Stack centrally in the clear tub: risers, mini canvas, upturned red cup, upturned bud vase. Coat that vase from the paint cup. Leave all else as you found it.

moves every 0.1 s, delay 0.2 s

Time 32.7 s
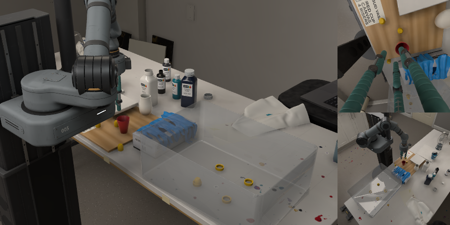C528 R442686621501600498531501595040e443574578

R474526520502491501500
R481519515501493501500
R487513510501496501500
R494506505501498501500
hold
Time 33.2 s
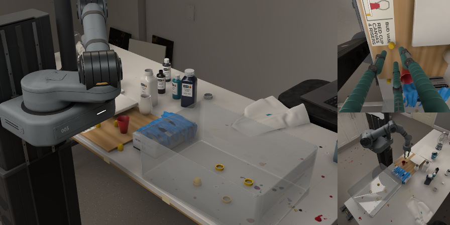C528 R427700632501600499514501599040e435588591

R501500500501500500500
hold
R500500500
hold
hold
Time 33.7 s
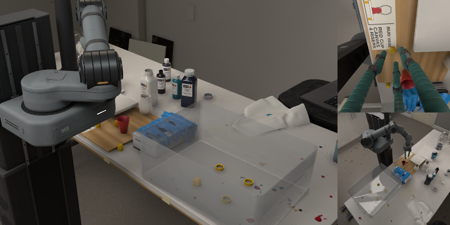C528 R425702634500600500512500599040e434589592

R499504500
R497509500
R497515499
R498517499
R499516500
R499512500
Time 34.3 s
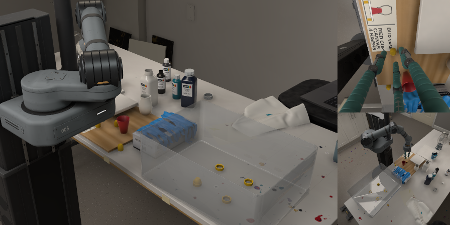C528 R424706634500600500512500599040e433592593

hold
R500501500
R500500500
R500501500500500500474
R500500500
